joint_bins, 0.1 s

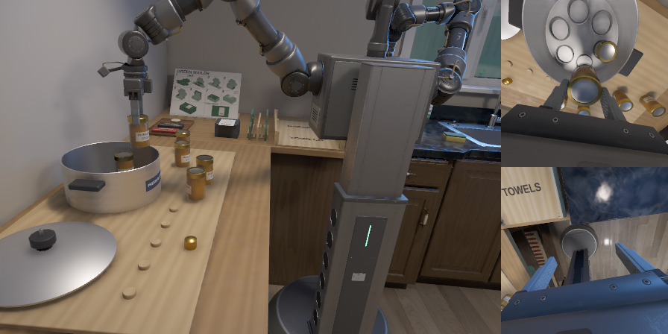R joints 139 28 -97 131 -71 43 -161, 353 -159 334, 0 0 -100, 0 -100 0, 110. L joints 22 144 -110 91 -15 48 -22, -106 751 249, 0 0 -100, 100 10 0, 58. Torso joints 748. Base. Camera -1102 469 508, 93 -6 -37, -4 -100 7

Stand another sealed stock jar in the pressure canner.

128 128 128 128 128 128 128 255 130 126 127 129 128 124 128 107 128 128 128 128
